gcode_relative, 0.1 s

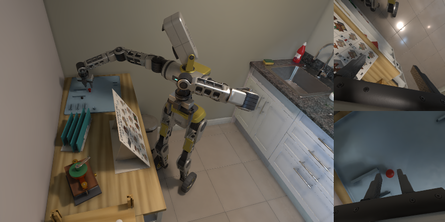R 288 -707 63, -25 -18 -95, -57 82 0, 37. L 365 171 343, 0 0 -100, 0 100 0, 110. Base. Camera 1046 551 1047, -63 -42 -66, -61 79 8

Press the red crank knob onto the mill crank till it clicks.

T1 G91 G1 X-0.5 Y-0.3 Z-3.1
